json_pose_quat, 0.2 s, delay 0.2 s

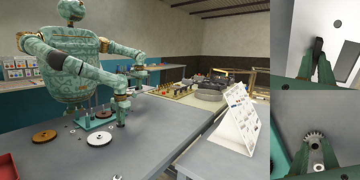R 509 6 28, 0 -1 -100, 100 -4 0, 24. L 399 282 143, 1 0 -100, -100 3 -1, 11. Base. Camera 1049 -484 399, -64 72 -26, 74 67 1
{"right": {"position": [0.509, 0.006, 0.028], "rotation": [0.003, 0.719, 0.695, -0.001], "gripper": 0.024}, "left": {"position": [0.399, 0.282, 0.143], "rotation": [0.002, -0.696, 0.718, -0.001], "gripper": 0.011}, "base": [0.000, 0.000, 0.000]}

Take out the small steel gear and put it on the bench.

{"right": {"rotation": [0.002, 0.720, 0.694, -0.002], "gripper": 0.042}, "left": {"position": [0.399, 0.282, 0.144], "rotation": [0.001, -0.696, 0.718, 0.000], "gripper": 0.000}}
